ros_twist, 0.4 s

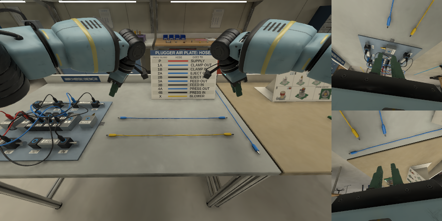R 624 -316 177, -1 -54 -84, 100 -2 0, 23. L 630 218 177, 2 54 -84, -100 3 0, 23. Base. Head -1 41. Camera 212 -2 427, 76 -1 -65, -1 -100 0

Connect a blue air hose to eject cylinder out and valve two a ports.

right_twist: {linear: {x: 0.024, y: 0.051, z: -0.192}, angular: {x: -0.58, y: 0.01, z: 0.00}}
right_gripper: {position: 0.023}
left_twist: {linear: {x: 0.023, y: -0.030, z: -0.194}, angular: {x: 0.58, y: -0.01, z: 0.02}}
left_gripper: {position: 0.023}
cmd_vel: {linear: {x: 0.000, y: 0.000}, angular: {z: 0.000}}
head: {pan: 0.00, tilt: 0.00}
